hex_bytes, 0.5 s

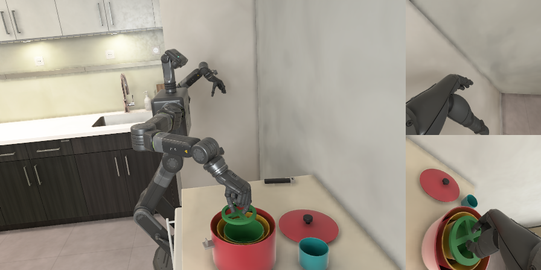R 68 559 843, -6 99 -15, 94 1 -34, 9, tips 15 30 124, 15 63 125, 7 45 63, -10 43 56, -22 42 51. L 76 449 2172, 1 100 0, -78 0 -62, 96, tips 15 12 123, 21 -106 124, 4 -106 125, -13 -107 122, -28 -104 102. Base. Camera 721, -3 33 94, 100 9 0

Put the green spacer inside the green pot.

75B89182983080891FFFF7F47838357E788883E8008008008008008008008008007FD8047FF800800800000800800800800800800800800800800800800800800800800800800
